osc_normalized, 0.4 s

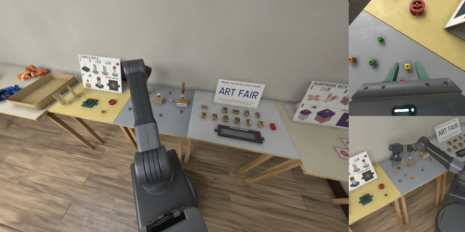R 768 -7 58, -5 50 -86, 100 10 0, 44. Base. Camera -95 -27 733, 59 -22 -77, -35 -94 0

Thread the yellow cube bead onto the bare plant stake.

[0.001, 0.002, -0.099, 0.001, 0.002, 0.046, 0.19, 0.000, 0.000, 0.000]
